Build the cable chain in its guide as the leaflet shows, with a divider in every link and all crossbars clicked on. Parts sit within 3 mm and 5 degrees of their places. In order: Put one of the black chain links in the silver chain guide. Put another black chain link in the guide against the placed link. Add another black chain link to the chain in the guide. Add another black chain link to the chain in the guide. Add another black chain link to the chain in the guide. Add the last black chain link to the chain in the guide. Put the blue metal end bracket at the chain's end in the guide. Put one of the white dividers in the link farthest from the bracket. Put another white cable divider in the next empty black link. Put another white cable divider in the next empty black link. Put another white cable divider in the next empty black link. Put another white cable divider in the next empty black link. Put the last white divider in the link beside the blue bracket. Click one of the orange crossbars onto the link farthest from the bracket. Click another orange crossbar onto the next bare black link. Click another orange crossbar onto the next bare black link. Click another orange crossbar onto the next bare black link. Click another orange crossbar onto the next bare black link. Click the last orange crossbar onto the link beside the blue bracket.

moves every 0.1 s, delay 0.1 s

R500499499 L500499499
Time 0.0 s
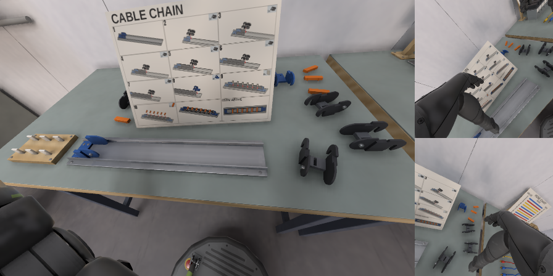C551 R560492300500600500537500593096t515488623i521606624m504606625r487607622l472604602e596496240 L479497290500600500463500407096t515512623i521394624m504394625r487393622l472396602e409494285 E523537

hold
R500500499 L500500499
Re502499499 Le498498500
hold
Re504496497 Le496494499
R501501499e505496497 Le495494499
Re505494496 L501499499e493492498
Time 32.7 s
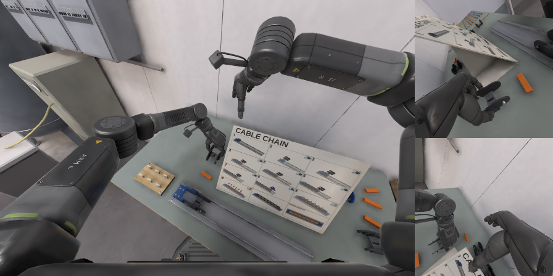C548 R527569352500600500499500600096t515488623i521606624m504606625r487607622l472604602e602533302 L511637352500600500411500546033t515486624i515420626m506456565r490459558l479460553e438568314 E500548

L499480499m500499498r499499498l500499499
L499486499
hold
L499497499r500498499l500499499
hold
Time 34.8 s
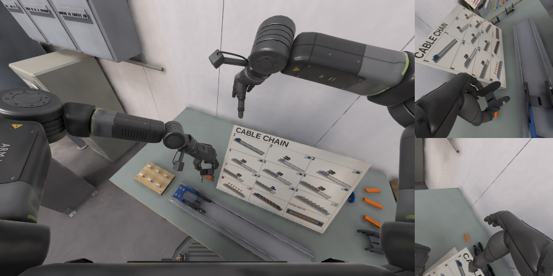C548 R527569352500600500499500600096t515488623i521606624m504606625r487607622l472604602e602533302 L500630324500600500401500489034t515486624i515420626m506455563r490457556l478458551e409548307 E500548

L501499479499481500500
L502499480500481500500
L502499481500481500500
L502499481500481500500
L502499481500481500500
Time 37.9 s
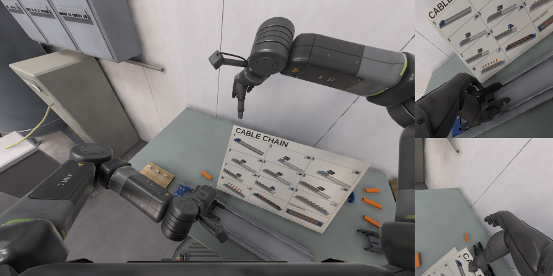C548 R527569352500600500499500600096t515488623i521606624m504606625r487607622l472604602e602533302 L504642291506600498455501411034t514486624i515420626m506455563r490457556l478458551e417587303 E500548

L499510499e500503498
L499508499e500502499
L500505499e500502499
L500503499e500502499
hold
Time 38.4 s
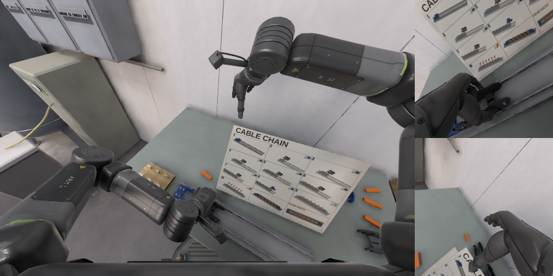C548 R527569352500600500499500600096t515488623i521606624m504606625r487607622l472604602e602533302 L504646291507600498455501411034t514486624i514420626m506455563r490457556l478458551e417589302 E500548

hold
Rm500499500
Ri498500500m500485500r500492501l500499501
Ri496500500m500453485r500462496l502480507
Ri495500500m501445465r502437471l505448498
Rm502457453r502446450l507437471
Ri498500500m502482464r502472451l505458452
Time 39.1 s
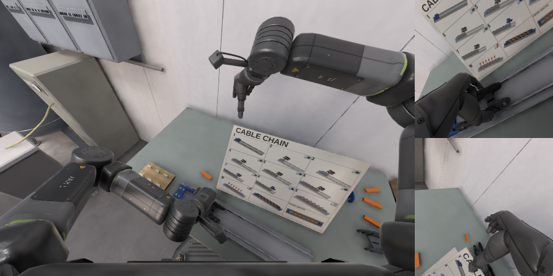C548 R527569352500600500499500600077t515488623i517605624m505554602r488554607l475567607e602533302 L504646291507600498455501411034t514486624i514420626m506455563r490457556l478458551e417589302 E500548

Rr501495472
Rm501499494l500500482
Rr500501497
Rt500505501i500496501l501500498 Lt502482497i502518497
Rr500500499 Lt500499500i500501500
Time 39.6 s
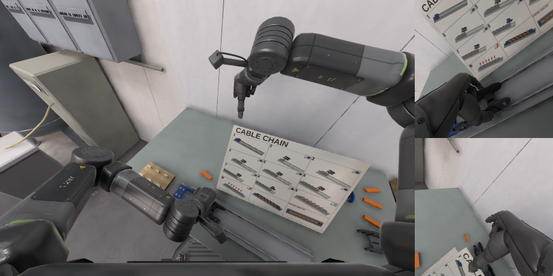C548 R527569352500600500499500600068t515490624i516603625m506544575r490541567l479539560e602533302 L504646291507600498455501411034t514487624i514420625m506455563r490457556l478458551e417589302 E500548

Rt500505501i500496501 Lt500501500i500499500
Rt500504501i500495501 Lt500501500i500498500
Rt500510502i500488502m500500498r500500498l500500498 Lt500501500i500498500
Rt500503501i500496501m500499500r500500499l500500499 Lt500502500i500498500
Rt500509501i500492501m500500498r500500498l500500498 Lt500509500i500493500m500501504r500502504l500501503
Rt499497499i499504499m500500501r500500501l500500501 Lt501510500i501491500m500502507
